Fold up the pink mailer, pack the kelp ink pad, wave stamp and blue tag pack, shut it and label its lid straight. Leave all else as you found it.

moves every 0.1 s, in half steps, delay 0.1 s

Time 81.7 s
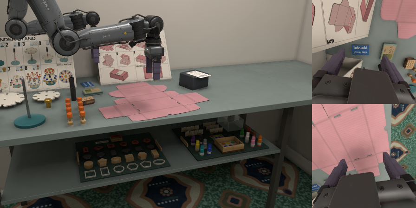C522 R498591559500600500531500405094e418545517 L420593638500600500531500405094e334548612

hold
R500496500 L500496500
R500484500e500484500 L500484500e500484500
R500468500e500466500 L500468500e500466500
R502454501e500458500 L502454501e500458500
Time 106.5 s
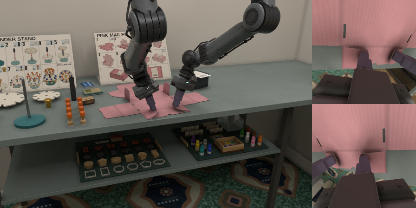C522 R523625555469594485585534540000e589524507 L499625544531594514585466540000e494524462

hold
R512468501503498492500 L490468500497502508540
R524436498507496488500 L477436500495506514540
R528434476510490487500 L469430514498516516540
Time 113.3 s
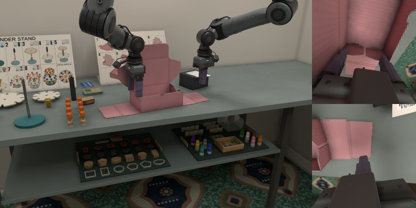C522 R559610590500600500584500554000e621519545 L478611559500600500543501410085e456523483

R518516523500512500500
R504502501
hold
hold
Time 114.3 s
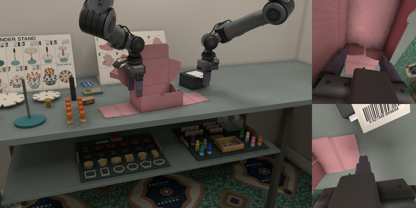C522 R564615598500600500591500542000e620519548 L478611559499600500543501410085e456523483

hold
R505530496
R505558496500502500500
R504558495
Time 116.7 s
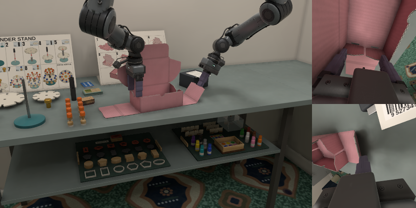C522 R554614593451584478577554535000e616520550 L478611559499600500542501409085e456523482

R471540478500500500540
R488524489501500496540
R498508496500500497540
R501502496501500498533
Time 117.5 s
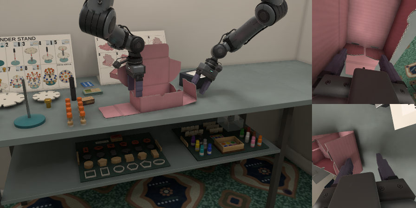C522 R551619591452585478577553536061e613521550 L478611559499600500542501409085e456523483

hold
R486490489498500503500
R469480482494500508500
R456478475493500512500
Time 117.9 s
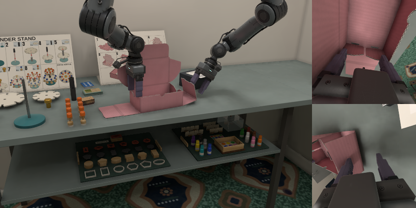C522 R548617590450584477576555535061e613521549 L478611559499600500542501409085e456523483

R450478473492500517500
R448480473493500512500
R445484473497500508500
R444488475499500502500
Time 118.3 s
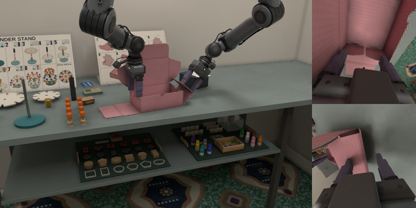C522 R537613585442577473570564532061e610522548 L478611559499600500542501409085e456523483

R444490478501500496500
R443490479506500489500
R447496480510500480500
R464508488519500459500
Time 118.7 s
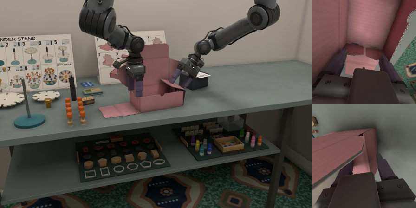C522 R523610580449583476575557535061e603525543 L478611559499600500542501409085e456523483

R480518497526500442500 L505520486
R493522500529500434500 L504514488498500499500
R500524500531502438500 L502508487
R508528503540504467500 L502508487500502500500
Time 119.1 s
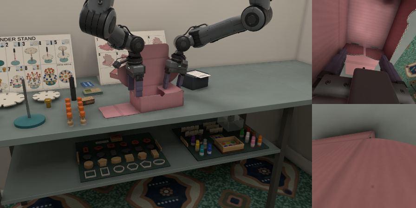C522 R519614580485599493590516541061e598526543 L478611559500600500542500409086e456524483

R515536506547502498465e557478563 L502508491
R525536506550500513500
R521530508550500520500
R521526506546500522500
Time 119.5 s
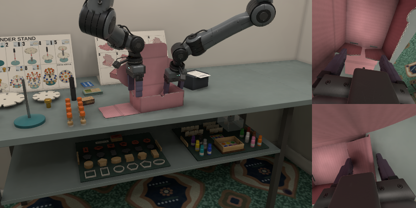C522 R521620581487595528591500541062e605522555 L478610558500600500541500409086e456524482

R517518508540500517500
R512512507526500509500
R508508506510498503475
hold
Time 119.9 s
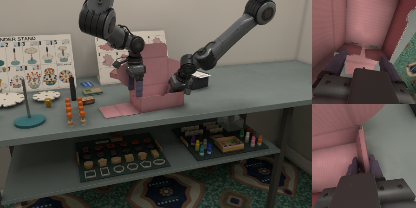C522 R523623581476584549591502542023e605521557 L478610558500600500541500409086e456524482

hold
hold
R502510501501500496500
R502510501
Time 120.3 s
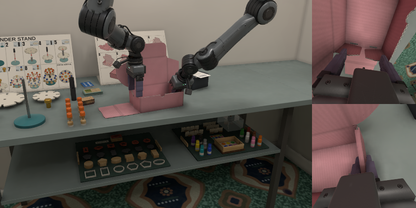C522 R524623582476584549591501542013e606521558 L478610558499600501541501409086e456523482

R500510500
hold
R500514500
R500522500
R500530500
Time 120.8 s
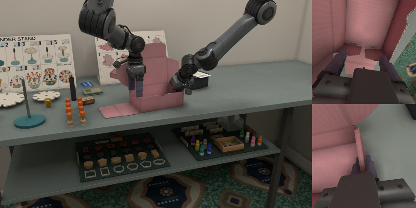C522 R524623582477584550591500541013e605521557 L478610558499600501541501409086e456523482

R500536500
R502538501
hold
R503526500 L491496486498492499500
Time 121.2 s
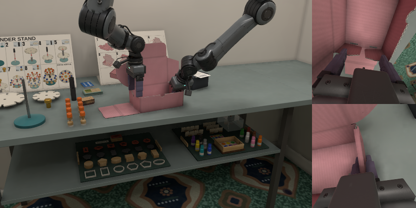C522 R524624582478584549591500541013e604521557 L478610558499600501541501409085e456523482

R503516500 L472468464500478497500
R502508501 L447454450500456500460
L427476447500428500460
L424500455500410500460
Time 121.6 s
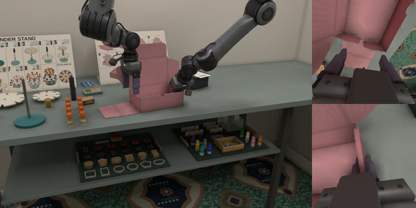C522 R524624582478584549591500542013e605521557 L470604551500600500563500422086e460525469

L428508466500402500500
L438510476500402500460
L438514479499404502460
L428528479499406502460
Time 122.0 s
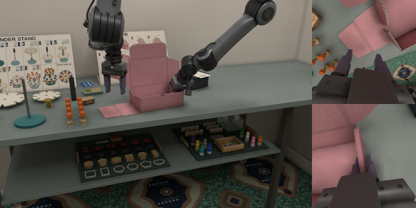C522 R524624582478584549591500542013e605521557 L455606543501600500599499486046e468525462

L415546483500414500460
L426548489500434500460
L461526495500468503471
L490506500
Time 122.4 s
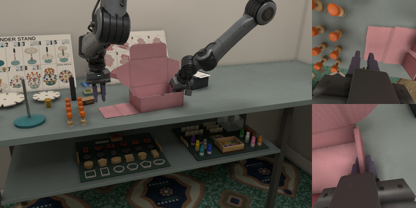C522 R524624582478584549591500542013e605521557 L440614540501600500592499539014e469526464

hold
L500500500
hold
hold
L500530500
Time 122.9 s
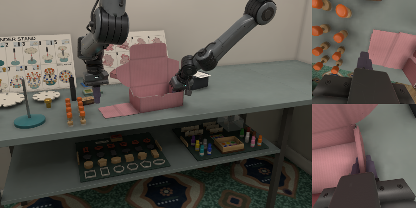C522 R524624582478584549591500542013e605521557 L439615540500600500591500542000e468526464

L498558499
L497556498
L500542500
L503530500
